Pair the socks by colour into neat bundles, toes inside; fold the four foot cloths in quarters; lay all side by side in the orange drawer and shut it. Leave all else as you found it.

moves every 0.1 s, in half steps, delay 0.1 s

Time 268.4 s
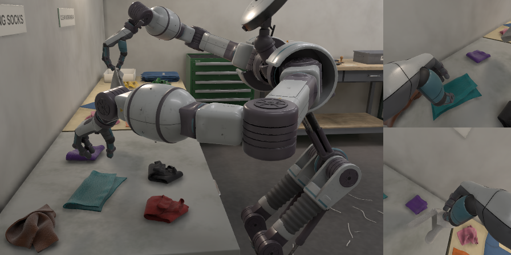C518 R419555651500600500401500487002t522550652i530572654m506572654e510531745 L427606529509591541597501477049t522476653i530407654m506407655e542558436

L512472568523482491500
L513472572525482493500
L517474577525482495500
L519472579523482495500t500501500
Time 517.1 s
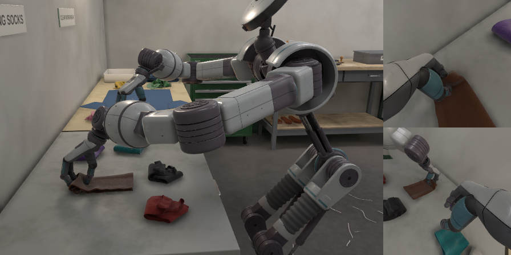C518 R441600614509599486415500447039t521528653i530588655m505588654e503576738 L405643544505600501599495512010t522452650i530424652m506420653e506566462

Lt502489496
Lt502488496i500510497m500504499
L502502500t502487496i500511497m500505499
hold
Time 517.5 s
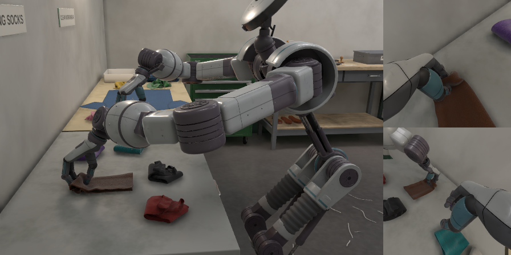C518 R441600614509599486415500447039t521528653i530588655m505588654e503576738 L406643544505600501599495512007t521451650i530425653m506423652e506566462

Lt502486495i499512496
Lm500505499
Lt502486495i499513496
hold
Lt503485495
Li500513496m500505498
hold
Lt503484494i500514495
Lm500506498
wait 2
L490494499500500502500t503483494e498490502
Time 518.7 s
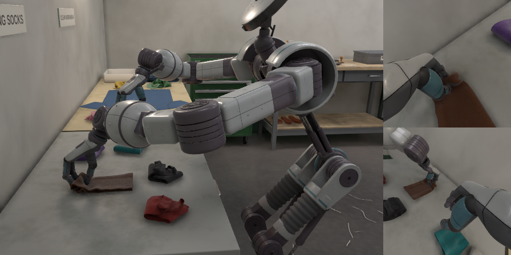C518 R441600614509599486415500447039t521528653i530588655m505588654e503576738 L406642544505600501599495512005t521451651i530426654m505425653e506566462

L482484498500500504500m501505498
L480478498499500506500
L484478498499500506500
L484474496499500508500
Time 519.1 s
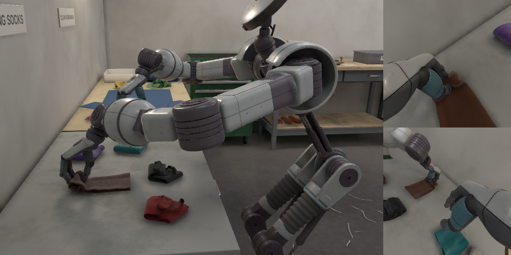C518 R441600614509599486415500447039t521528653i530588655m505588654e503576738 L403639543502600500599498512005t521451651i530427653m506426653e506564462

L486474496499500508500m500506498
L486474498499500508500
L486474498499500510500i499514496
L488472499499500510500
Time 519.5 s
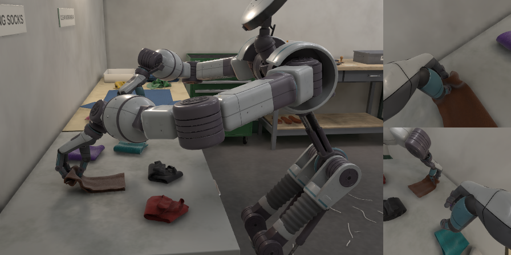C518 R441600613509599486415500447039t521528653i530588655m505588654e503576738 L399634543496600500599504512004t521451651i530427653m506426653e506563462

L492474499499500508500t503482494e498486500
L496484500i500514495m500506498
L498496500t503481493
Lt503481493i500515495m500507498
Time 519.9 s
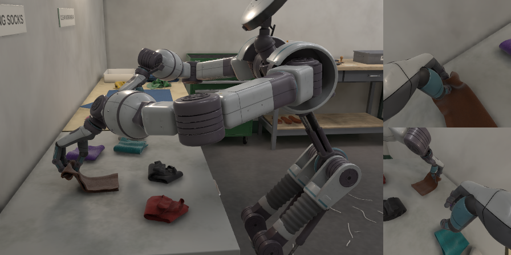C518 R441600614509599486415500447039t521528653i530588655m505588654e503576738 L398629543492600499599508512004t521451652i530428654m506426654e506561461

hold
hold
Lt503480492i499515494m501507497
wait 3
L510494501499498510500
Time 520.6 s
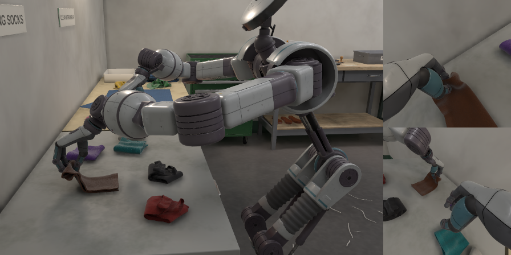C518 R441600614509599486415500447039t521528653i530588655m505588654e503576738 L397629543492600499599508512003t521451652i530429654m506428654e506561462

L520488502498496518500
L528488503497496522500
L528490503497496522500
L528496503495496522500
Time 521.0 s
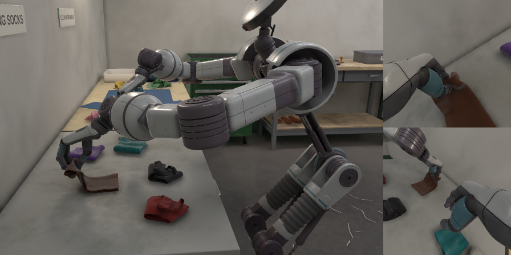C518 R441600614509599486415500447039t521528653i530588655m505588654e503576738 L401627543479598497597521514002t521451652i530429654m506428654e511563458

L526500503496498520500
L526506503496498520500e518518486
L526508505497496522500e513520492
L527512507497496524500
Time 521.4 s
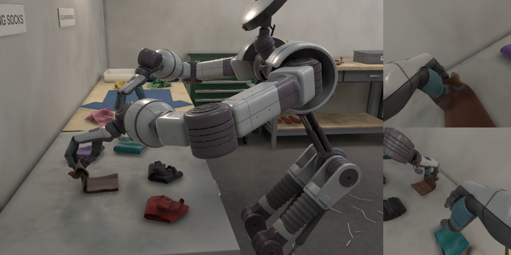C518 R441600614509599486415500447039t521528653i530588655m505588654e503576738 L406627543464593494592536515001t521450651i530429654m506429653e514567455

L529516508495498522500
L528516505496500520500
L526516503496500516500
L524520503496498514500
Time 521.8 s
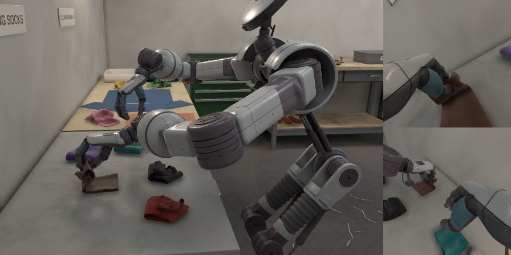C518 R441600614509599486415500447039t521528653i530588655m505588654e503576738 L412629545450586491585550515001t521450651i530429654m506429653e517574454

L524522503497498512500e508522499
L526526505499500510500e508518499
L522524503499500508500
R500500500 L514516502
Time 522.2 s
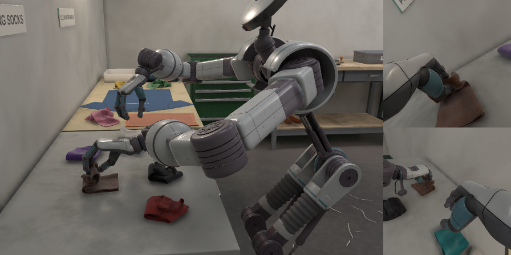C518 R441600614509599486415500447039t521528653i530588655m505588654e503576738 L417634545443582490580558515001t521450651i530429654m506429653e519578454

hold
hold
hold
hold
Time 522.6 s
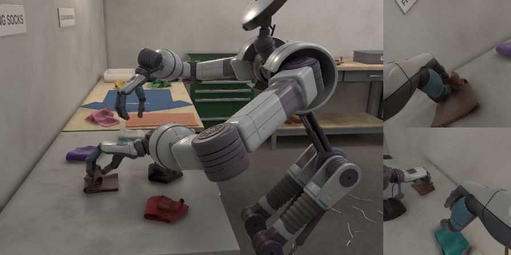C518 R441600614509599486415500447039t521528653i530588655m505588654e503576738 L418635545443581489580558515001t521450651i530429654m506429653e519579454

L500502500t502486496i499511496m500504499
L500502500500500498500t502489497i499510497m500503499
L500502500500500496500t502493498i499507497m500501499
L502500500501500492500t501501500i500503499m500500499
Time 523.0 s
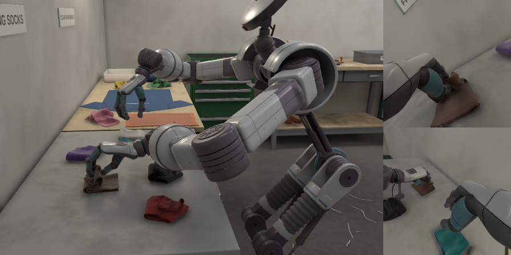C518 R441600614509599486415500447039t521528653i530588655m505588654e503576738 L418635545443582489580557515001t521450652i530428655m506428654e519579454

L502500500501500490500t501510501i500496500m500495500
L504500500503500490500t501507501i500499500m500499501
L506500501504500484500t501510501i500495500m500496501
L508500501504500480500t500504501i500498500m500499501
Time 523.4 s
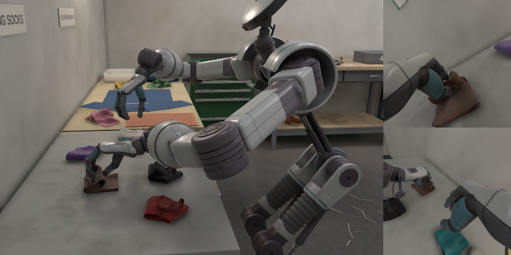C518 R441600614509599486415500447039t521528653i530588655m505588654e503576738 L419636546450586491584551516011t522457653i530426654m506425654e519577453

L510498503505500478500t500505500i500495500m500495500e494474497
L514500504503502478500t500506500i500493500m500493500e492472499
L516498504502500480500t500508500i500492500m500491500
L518502502502500484500t500506500i500494500m500494500
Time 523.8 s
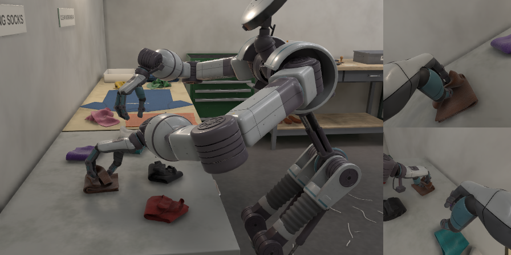C518 R441600614509599486415500447039t521528653i530588655m505588654e503576738 L422636546463593493591537517025t522465653i530419654m506419655e518573453

L522500503503500488500
L526502505503500490500
L530500506501500492500
L532500506501500492500
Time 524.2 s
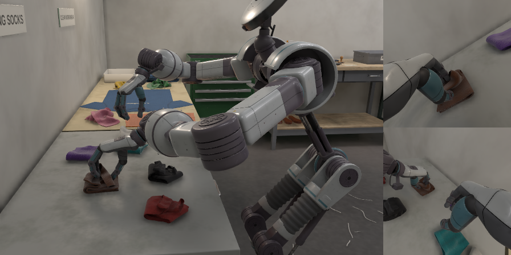C518 R441600613509599486415500447039t521528653i530588655m505588654e503576738 L427636547471596495594529517034t521469653i530415654m506415655e519572452

L532500506501500492500e502490496
L530502506501500494500
L528500505501500494500
L526502505501500492500
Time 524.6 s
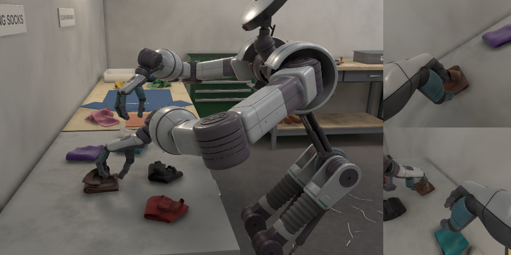C518 R441600614509599486415500447039t521528653i530588655m505588654e503576738 L434637549476597496595524518034t521469653i530415654m506415655e520571451

L522500505501500492500
L518500504501500492500
L512496501501500492500
L508490499503500492500
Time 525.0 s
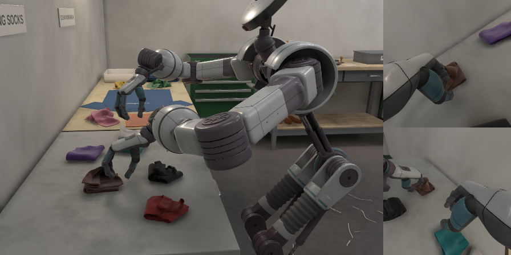C518 R441600614509599486415500447039t521528653i530588655m505588654e503576738 L439637549481598496597519518034t521469653i530415654m506415655e520570451

L505468495503500490500e500472496
L503446490501500490500e501460492
L502428486501500490500e505454489
L502424480501500490500e512456485
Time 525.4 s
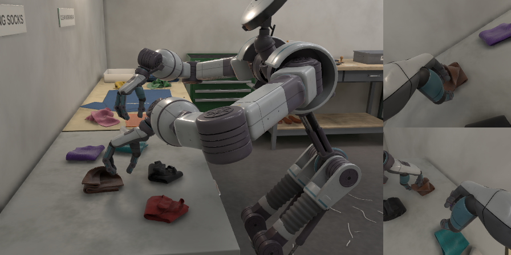C518 R441600614509599486415500447039t521528653i530588655m505588654e503576738 L440629548488599498598512518034t521469653i530415654m506415655e521563449

L501428476501500490500e516458484
L504442470501500490500e522468481
L503452456501500492500e533474476
L505460442503500494500e546472469
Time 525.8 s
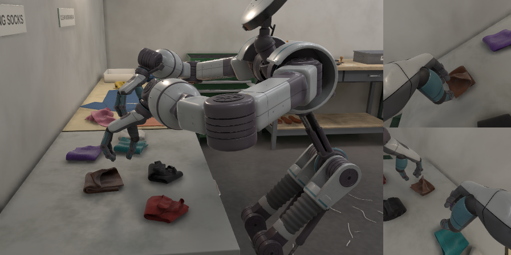C518 R441600614509599486415500447039t521528653i530588655m505588654e503576738 L441614542494600499598506518034t521469653i530415654m506415655e526556444

L507462426503500494500
L511466413501500494500
L512470401501498494500
L512478403
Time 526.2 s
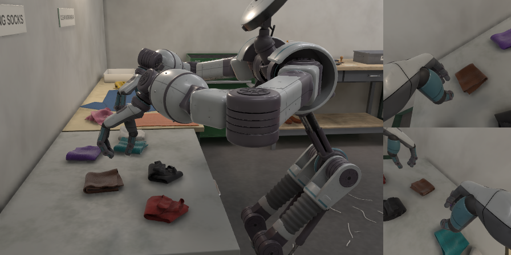C518 R441600614509599485415500447039t521528653i530588655m505588654e503576738 L443607526499600500598501518034t521469653i530415654m506415655e541552436

L505488438500500498500e549490480
L501496478
hold
hold
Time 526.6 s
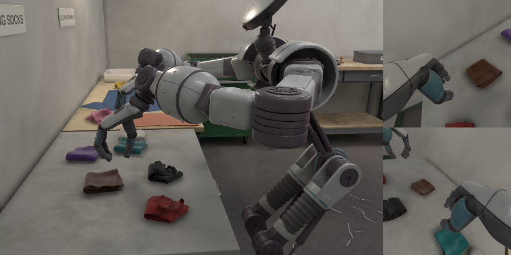C518 R441600613509599486415500447039t521528653i530588655m505588654e503576738 L444604515500600500598500518034t521469653i530415654m506415655e548551433

hold
hold
L502500498
hold
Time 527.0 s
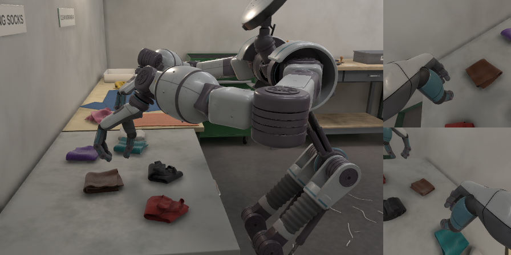C518 R441600613509599486415500447039t521528653i530588655m505588654e503576738 L444604515500600500598500518034t521469653i530415654m506415655e548551433

hold
hold
hold
E500502
E500518
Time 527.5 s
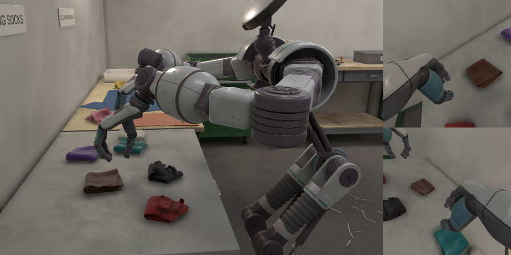C518 R441600614509599486415500447039t521528653i530588655m505588654e503576738 L444604515500600500598500518034t521469653i530415654m506415655e548551433

E500543
E500565
E500568
E500550
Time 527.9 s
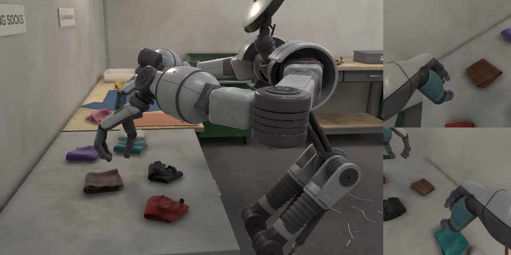C518 R441600614509599486415500447039t521528653i530588655m505588654e503576738 L444604515500600500598500518034t521469653i530415654m506415655e548551433

hold
hold
hold
hold
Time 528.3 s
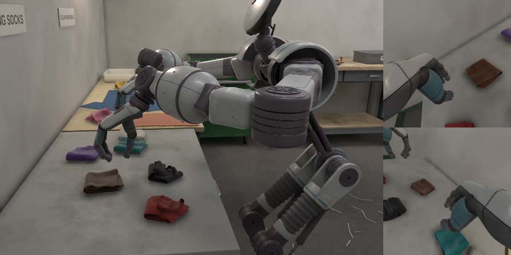C518 R441600614509599486415500447039t521528653i530588655m505588654e503576738 L444604515500600500598500518034t521469653i530415654m506415655e548551433

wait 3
B495500500
B486500500
B475500500
B464500501
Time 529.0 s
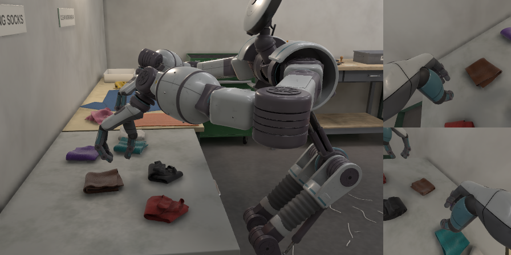C518 R444601614510598486415501447039t521528653i530588655m505588654e508576739 L447605515501600500598499518034t521469653i530415654m506415655e553551434

B454501501
B446501501
B441500501
B437500501
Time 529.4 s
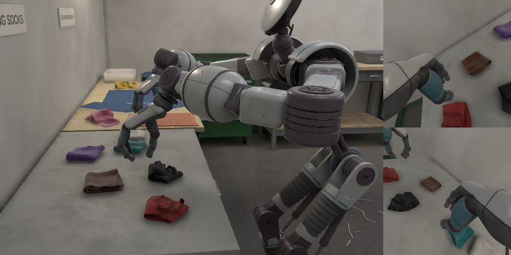C518 R465600616510599486415500447039t521528653i530588655m505588654e530576741 L468604517500600500598500519034t521469653i530415654m506415655e576551436

B434501501
B433501501
B434500501
B436500501
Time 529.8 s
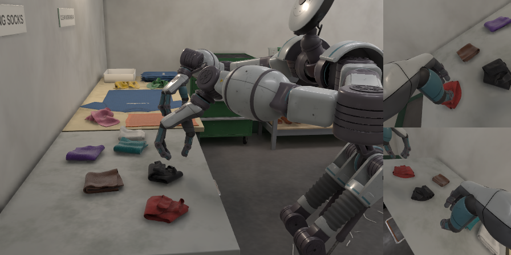C518 R493600619509599486416500446039t521528653i530588655m505588654e558576744 L497604520500600500598500519034t521469653i530415654m506415655e605551439

B441500501
B448501501
B456501501
B465500501
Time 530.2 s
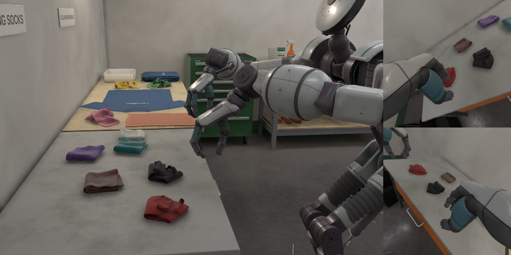C518 R518600621509599486416500446039t521528653i530588655m505588654e581576746 L522604522500600500598500519034t521469653i530415654m506415655e628551442

B475500500
B485500500
hold
hold
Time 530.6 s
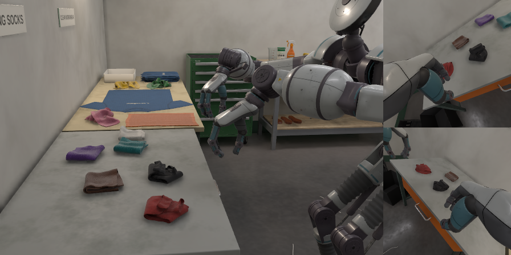C518 R528599622509599486416500446039t521528653i530588655m505588654e588576747 L532604523500600500598500519034t521469653i530415654m506415655e636551443

hold
hold
hold
hold
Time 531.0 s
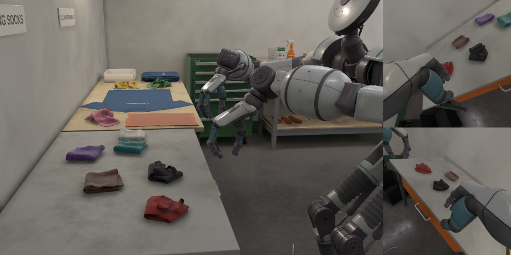C518 R527600622510599486416500446039t521528653i530588655m505588654e588576747 L531604523500600500598500519034t521469653i530415654m506415655e636551442

hold
hold
hold
E500487
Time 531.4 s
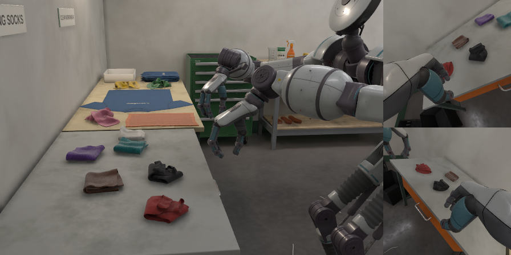C518 R527600622509599486416500446039t521528653i530588655m505588654e588576747 L531604523500600500598500519034t521469653i530415654m506415655e636551443

E500465
E500446
E500444
hold
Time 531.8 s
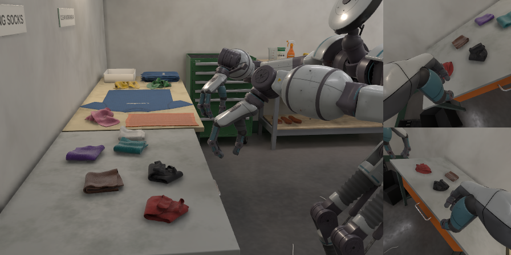C518 R527600622509599486416500446039t521528653i530588655m505588654e588576747 L531604523500600500598500519034t521469653i530415654m506415655e636551443

hold
hold
hold
hold
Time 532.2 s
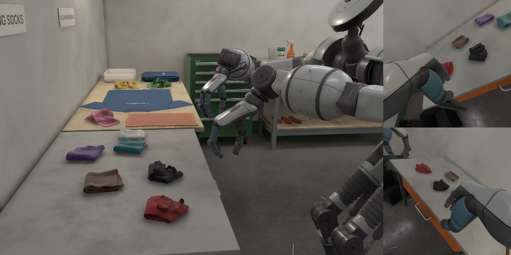C518 R527600622509599486416500446039t521528653i530588655m505588654e588576747 L531604523500600500598500519034t521469653i530415654m506415655e636551443

hold
hold
R511518495497504510500t500497500i500503500m501503500
R524534489495508522500t500498500i500502500m501502500
R530544486493512525500t500495500i500505500m500505500
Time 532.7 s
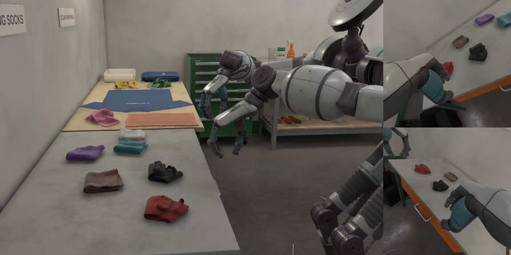C518 R529604621502599484414493449043t521527653i530590655m506590654e591578749 L531604523500600500598500519034t521469653i530415654m506415655e636551443

R528546484493512525500t500498500i500501500m500502500
R525550481493512525500t500496500i500504500m500504500
R521554479493512525500t500499500i500501500m500501500
R519556476493512525500t500495500i500505500m500504500
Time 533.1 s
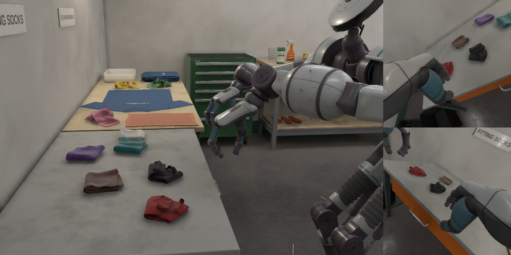C518 R533614617482596479413474458050t521523653i530593655m506593655e597587750 L531604523500600500598500519034t521469653i530415654m506415655e636551443

R519558476494512528500t500498500i500501500m500501500
R518560474494512528500t500495500i500504500m500504500e521572479
R516562474494514528500t500499500i500501500m500501500e522576473
R512564471494514528500t501496500i500504500m500504500
